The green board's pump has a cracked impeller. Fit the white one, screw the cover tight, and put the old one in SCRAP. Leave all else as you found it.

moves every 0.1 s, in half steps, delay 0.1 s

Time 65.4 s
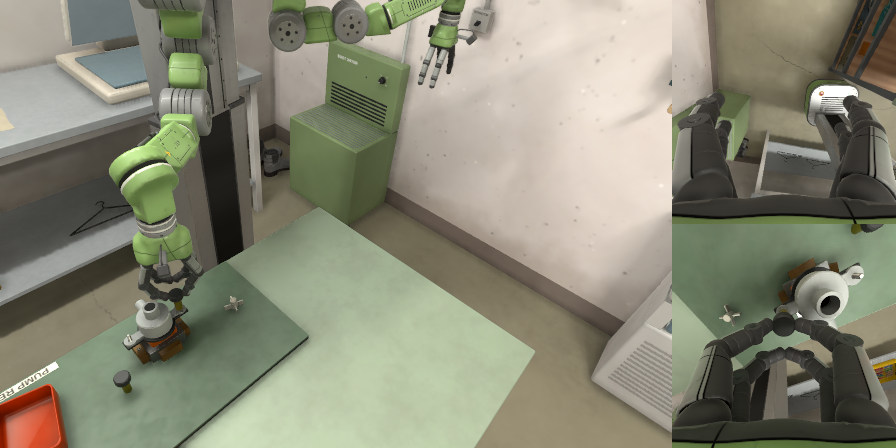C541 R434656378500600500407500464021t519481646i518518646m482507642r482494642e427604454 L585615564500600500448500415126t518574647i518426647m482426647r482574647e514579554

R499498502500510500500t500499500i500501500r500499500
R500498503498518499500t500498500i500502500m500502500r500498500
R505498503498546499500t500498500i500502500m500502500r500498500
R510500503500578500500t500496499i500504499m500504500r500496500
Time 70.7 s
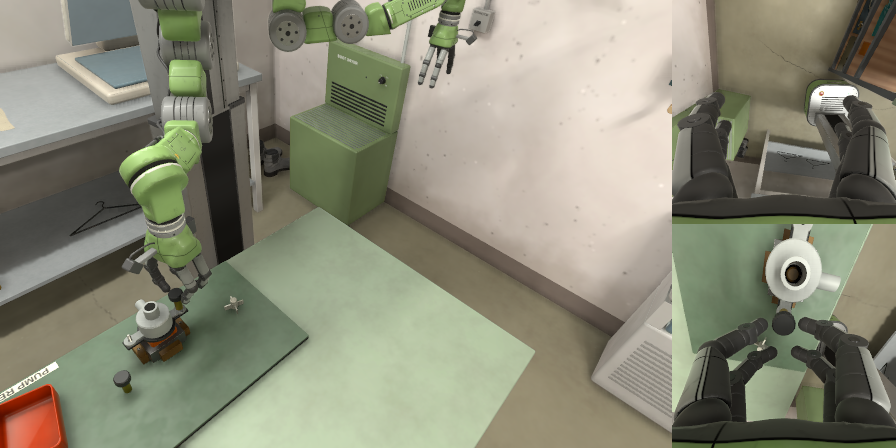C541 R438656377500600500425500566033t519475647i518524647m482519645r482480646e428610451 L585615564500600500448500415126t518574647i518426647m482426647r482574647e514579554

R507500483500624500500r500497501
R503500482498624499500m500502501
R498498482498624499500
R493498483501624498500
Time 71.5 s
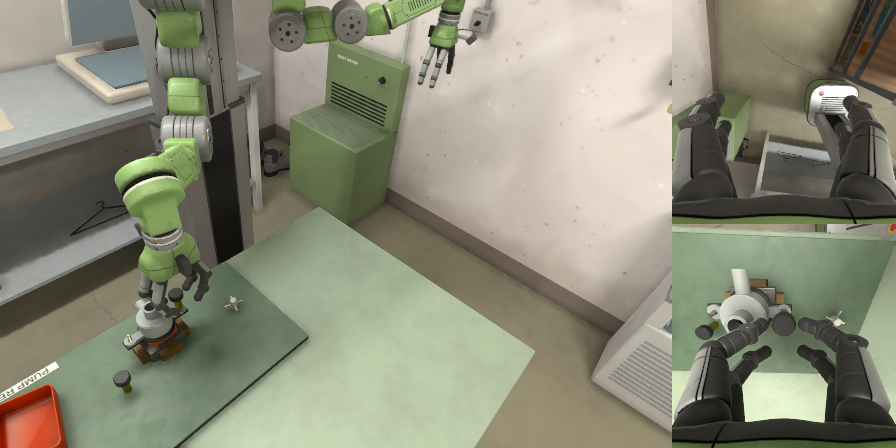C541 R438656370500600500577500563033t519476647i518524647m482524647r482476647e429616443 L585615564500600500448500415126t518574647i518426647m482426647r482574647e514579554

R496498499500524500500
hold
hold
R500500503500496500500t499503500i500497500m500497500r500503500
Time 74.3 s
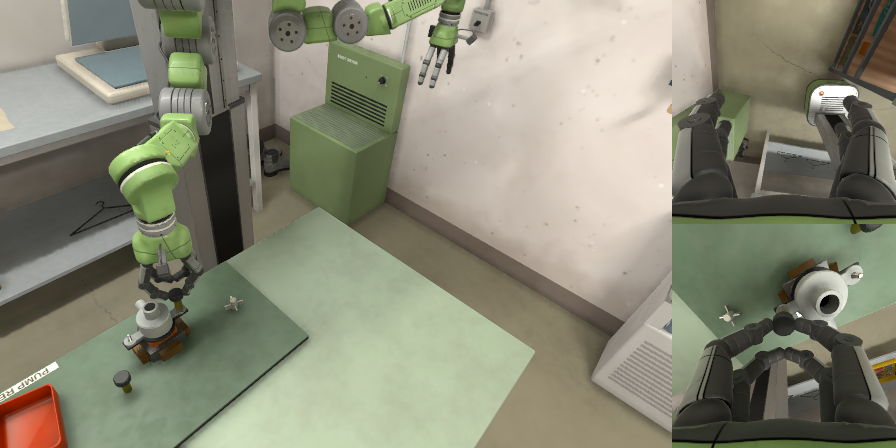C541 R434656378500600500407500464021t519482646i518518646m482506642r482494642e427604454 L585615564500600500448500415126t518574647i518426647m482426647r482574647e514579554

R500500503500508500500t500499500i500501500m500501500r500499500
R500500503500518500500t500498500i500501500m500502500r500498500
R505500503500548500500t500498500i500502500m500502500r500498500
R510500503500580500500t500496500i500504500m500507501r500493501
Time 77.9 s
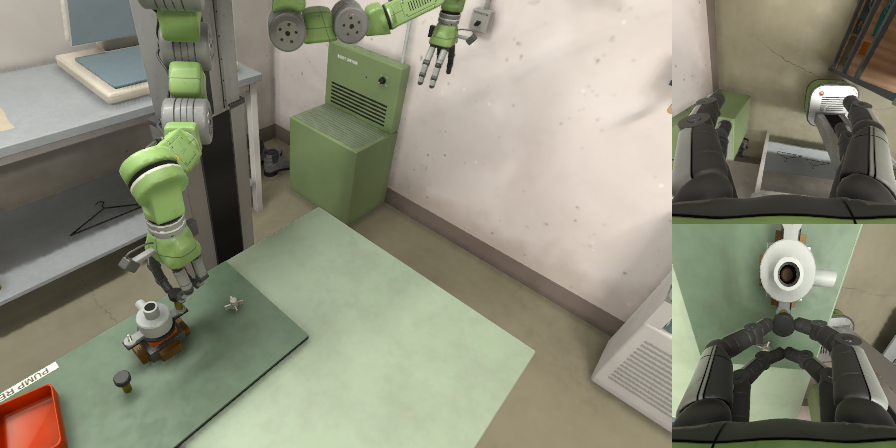C541 R437656378500600500407500538021t519482646i518518646m482506642r482494642e427608453 L585615564500600500448500415126t518574647i518426647m482426647r482574647e514579554

R479498505500378500500
R482498502500388500500
R487498501500428500500
hold
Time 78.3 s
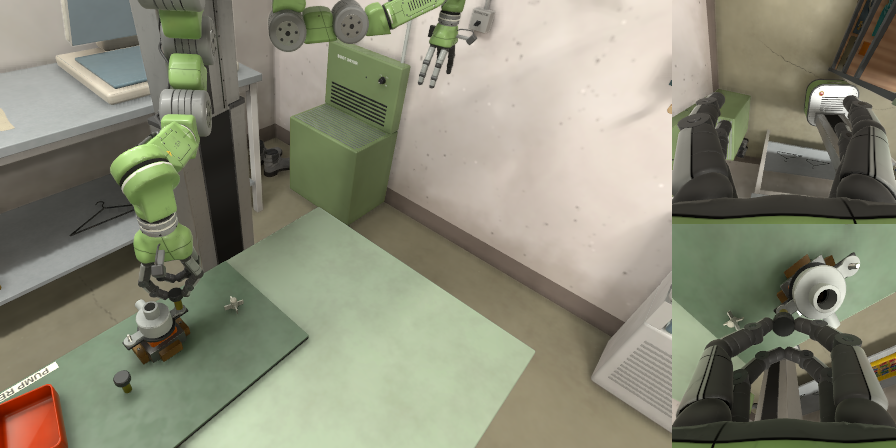C541 R434655378500600500406500465021t519482646i518518647m482506642r482494642e427604454 L585615564500600500448500415126t518574647i518426647m482426647r482574647e514579554

hold
hold
R498498503500504500500t499507497i500490496m500496498r500503498
R499498502500506500500t500499500i500499500m500499500r500501500
R500498503500510500500i500501500m500501500r500499500
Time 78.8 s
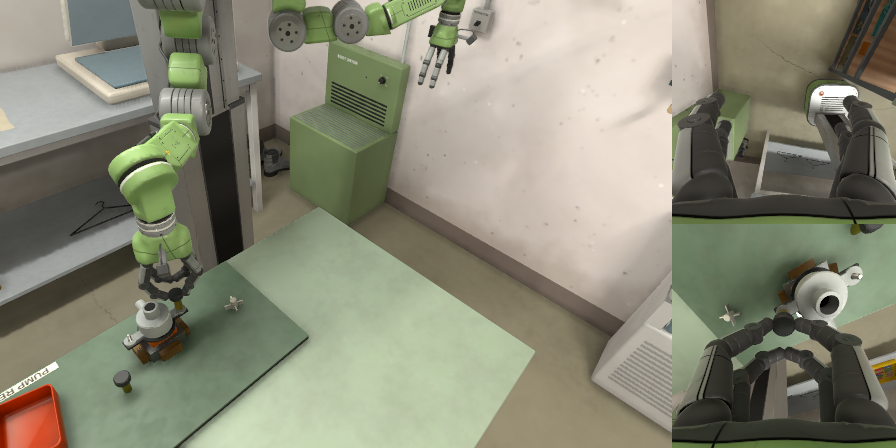C541 R434655378500600500407500464022t519481646i518519647m482506643r482493642e427604454 L585615564500600500448500415126t518574647i518426647m482426647r482574647e514579554

R500498503500520500500t500499500i500501500m500502500r500499500
R505500503500548500500t500498500i500502500m500502500r500498500
R510500503500580500500t500497500i500502500m500503500r500497500
R514500500498604499500t500495500i500504500m500511502r500489502
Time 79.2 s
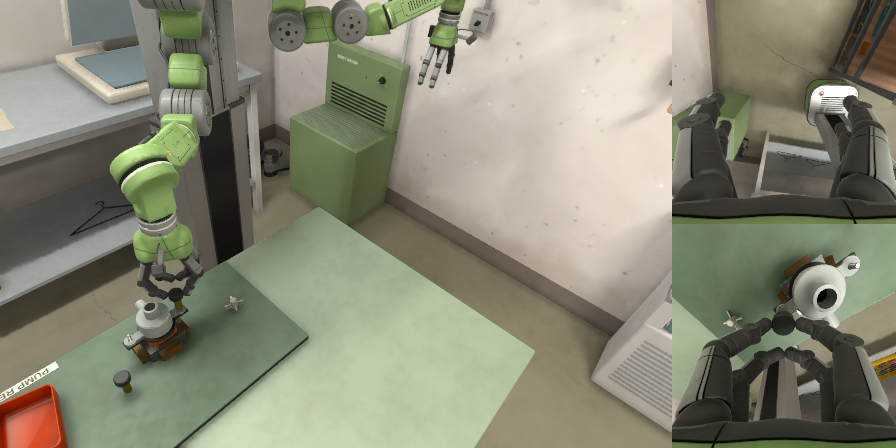C541 R435655378500600500401500488026t519479647i518521647m482508643r482492643e427606454 L585615564500600500448500415126t518574647i518426647m482426647r482574647e514579554

R515500496498618499500t500497500m500513503r500488503
R516498492500624500500t499499500m500511503r500489503
R514498488500624500500m500507502r500493502
R510500485500624500500m500504501r500496501
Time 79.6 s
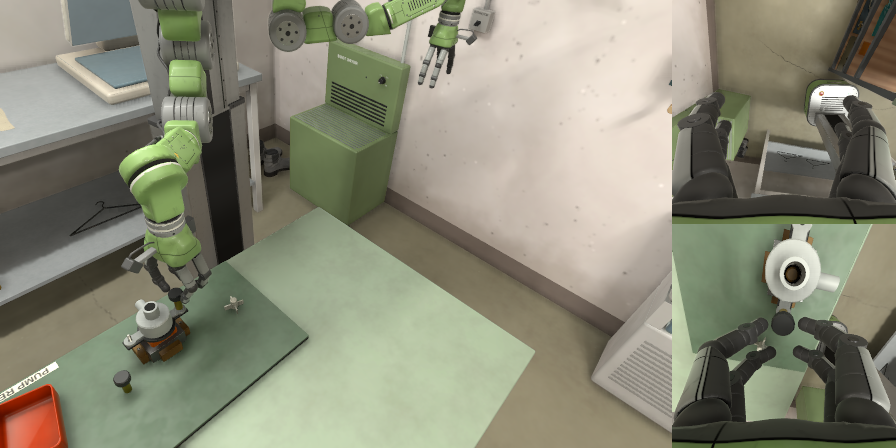C541 R438655377500600500425500566033t519475647i518524647m482521646r482480646e428610451 L585615564500600500448500415126t518574647i518426647m482426647r482574647e514579554

R506500485498624499500
R503500482498624499500
R498498482500622500500r500499500
R496498485500608500500
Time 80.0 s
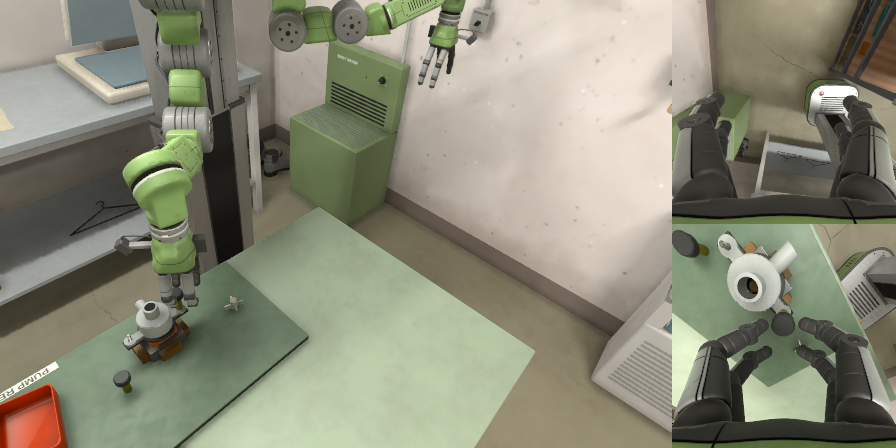C541 R440655373500600499504501600033t518476647i518524647m482523646r482477646e429613447 L585615564500600500448500415126t518574647i518426647m482426647r482574647e514579554

R494500488500590500500
R495500494498554499500
hold
R499498502500502500500
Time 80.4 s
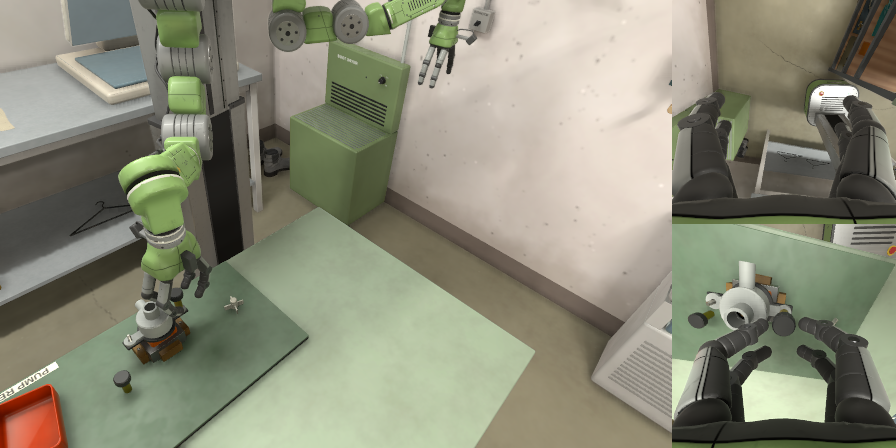C541 R439656371500600499554501584033t518476647i518524647m482523646r482476646e429615445 L585615564500600500448500415126t518574647i518426647m482426647r482574647e514579554

hold
hold
R497500500501498498500t500503500i500496500m500498500r500502500
R497500500501496498500t500508500i500491500m500492500r500507500
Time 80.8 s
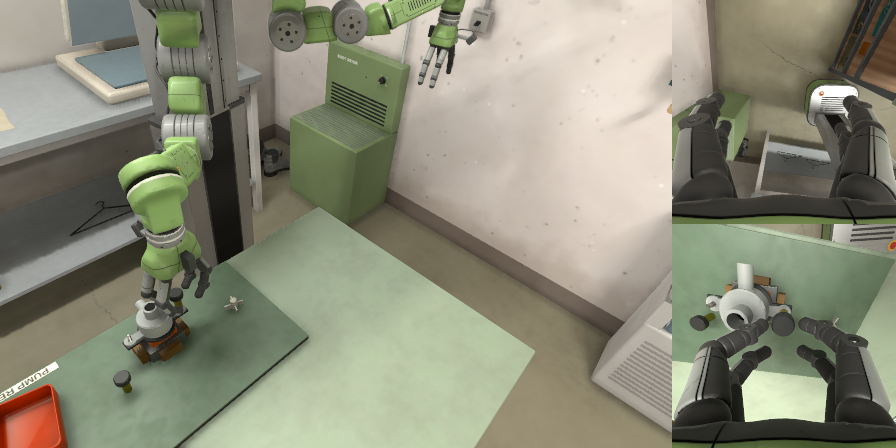C541 R439655371500600500554501584033t518476647i518524647m482523646r482476646e429615445 L585615564500600500448500415126t518574647i518426647m482426647r482574647e514579554

R499500502501494498500t500504500i500497499m500498500r500502500
R500500503500488500500t500505498i500492497m500492498r500507498
R501500506500462500500t500509496i500486494m500487495r500513495
R502498511500430500500t500513495i500480492m500482493r500518493
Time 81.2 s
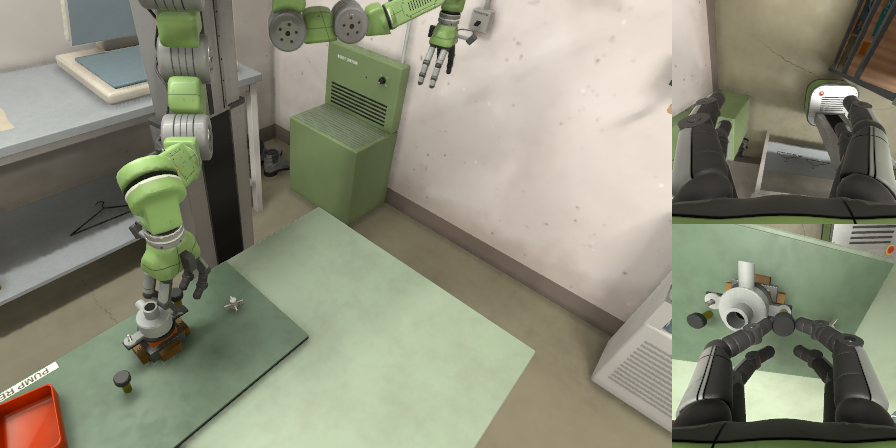C541 R439656371500600500548500588023t518481646i518519646m482517645r482483645e429614445 L585615564500600500448500415126t518574647i518426647m482426647r482574647e514579554

R501498516500402500500
R499498519500386500500t500514495i500480493m500492497r500508497
R496498519500378500500r500506498
R492498519500376500500
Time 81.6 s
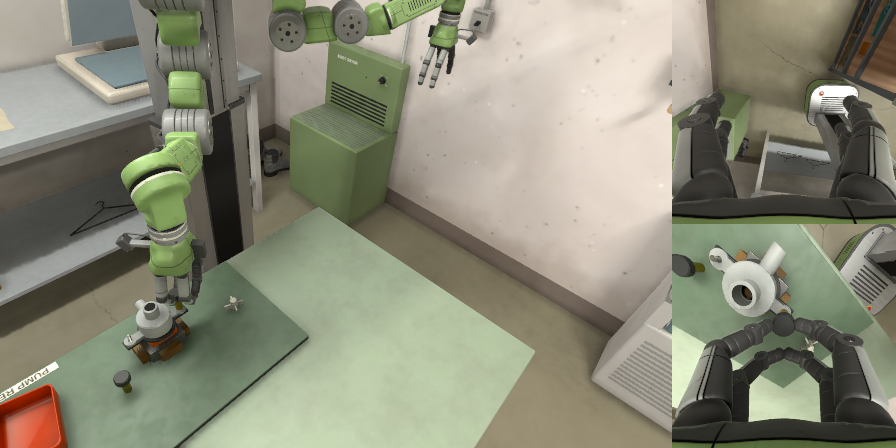C541 R440656375500600500478500598021t518482646i518518646m482506642r482494641e428611449 L585615564500600500448500415126t518574647i518426647m482426647r482574647e514579554

R487498518501376498500
R484498516501376498500
R482500512500376500500
R481500506498376499500
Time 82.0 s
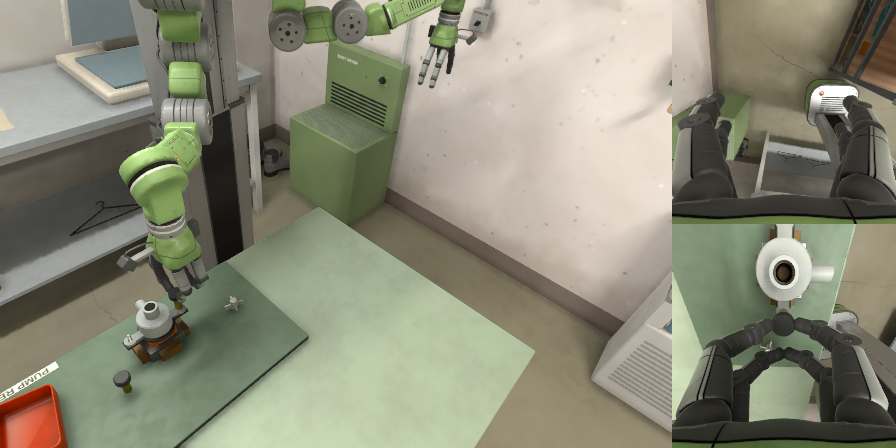C541 R437655378500600500410500544021t518482646i518518646m482506642r482494642e427607453 L585615564500600500448500415126t518574647i518426647m482426647r482574647e514579554

R479500502500382500500
R481500499500396500500
R490496497500436500500
R496492499
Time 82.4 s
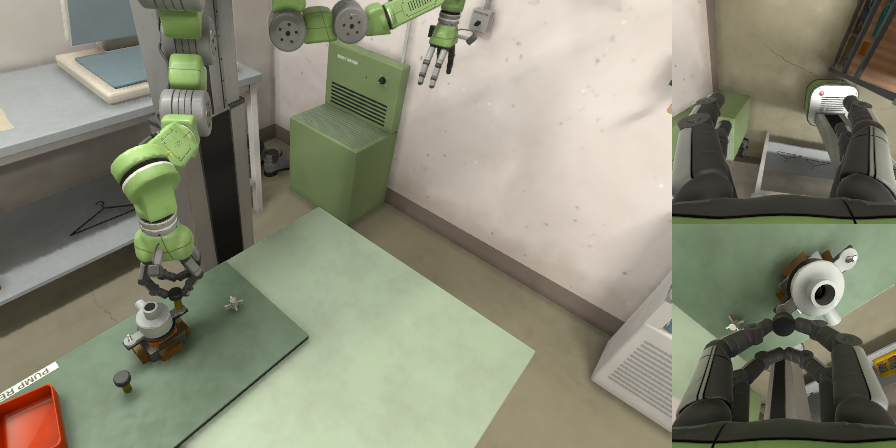C541 R434655378500600500405500468021t518482646i518518646m482506642r482494642e427604454 L585615564500600500448500415126t518574647i518426647m482426647r482574647e514579554

R497494500500496500500
hold
hold
hold
